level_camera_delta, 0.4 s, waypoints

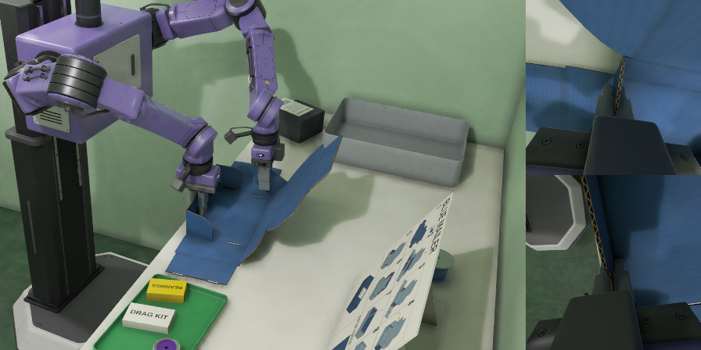R -95 892 1338, 3 99 12, 97 0 -25, 7. L 65 871 1435, 7 100 -2, -25 0 -97, 6. Base. Camera 1670, 3 51 86, 100 -7 0

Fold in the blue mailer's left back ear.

R520502530500491500493 L498513546490492452494 B500500500
